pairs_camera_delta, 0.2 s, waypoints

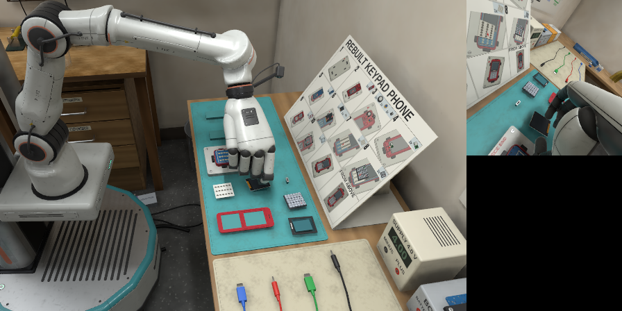R 54 39 935, -3 72 69, 29 67 -69, 24, tips 24 35 155, 24 98 157, 9 62 105, -14 57 94, -30 55 84. Base. Camera 704, 2 -72 -69

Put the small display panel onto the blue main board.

position x=+11 y=+24 z=-4 rotation rx=-0.4 ry=-1.1 rz=-1.8 grip=-1 thumb thumb_x=+0 thumb_y=+0 thumb_z=+0 index index_x=+0 index_y=+0 index_z=+0 middle middle_x=+0 middle_y=+0 middle_z=+0 ring ring_x=+0 ring_y=+0 ring_z=+0 little little_x=+0 little_y=+0 little_z=-1 | base forward=+0 left=+0 turn_left=+0.0
